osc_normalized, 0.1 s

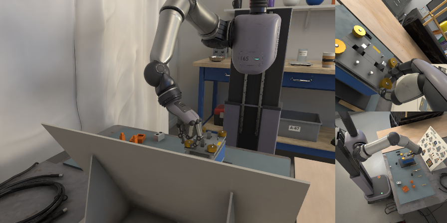R 543 -78 869, 0 0 -100, 17 98 0, 19, tips 13 24 104, 20 56 105, 5 55 105, -8 34 51. Base. Camera 1098 141 1146, -85 -43 -31, -45 89 0

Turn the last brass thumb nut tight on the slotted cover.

[-0.001, 0.005, 0.000, 0.003, -0.014, -0.307, 0.91, 0.000, 0.000, 0.000, 0.000, 0.000, 0.000, 0.000, 0.000, 0.000, 0.000, 0.000, 0.000, 0.000, 0.000, 0.000]
